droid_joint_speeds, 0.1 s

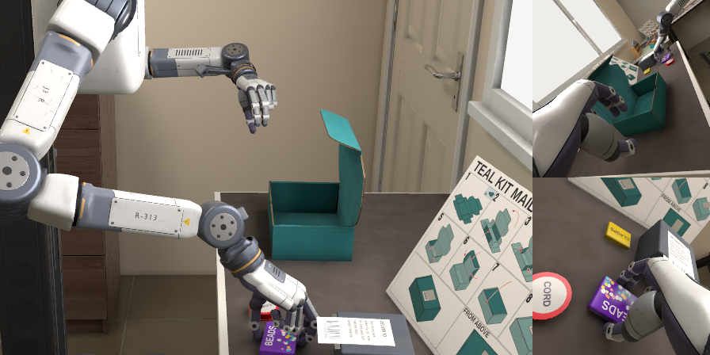R joints -31 45 8 109 26 -44 27, 378 -441 16, 0 0 -100, 98 -19 0, 60, tips 15 8 125, 23 84 125, 7 84 125, -10 41 66, -21 40 59. L joints -17 44 9 111 110 -68 -76, 380 246 168, 16 -51 -85, -25 81 -53, 43, tips 15 -18 125, 23 -76 125, 6 -76 126, -10 -40 66, -21 -39 59. Torso joints 766. Base. Camera 240 -1583 720, 9 93 -35, 100 -8 3

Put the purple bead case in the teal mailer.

[0.00, 0.00, 0.00, 0.00, 0.00, 0.00, 0.00, 0.61, 0.000, 0.022, 0.000, 0.000, -0.019, 0.000, 0.000, 0.000, 0.000, 0.000, 0.000, 0.000, 0.000, 0.000, 0.000, 0.00, 0.00, 0.00, 0.00, 0.00, 0.00, 0.00, 0.55, 0.000, 0.000, 0.000, 0.000, 0.000, 0.000, 0.000, 0.000, 0.000, 0.000, 0.000, 0.000, 0.000, 0.000, 0.000, 0.000, 0.000, 0.000, 0.00]
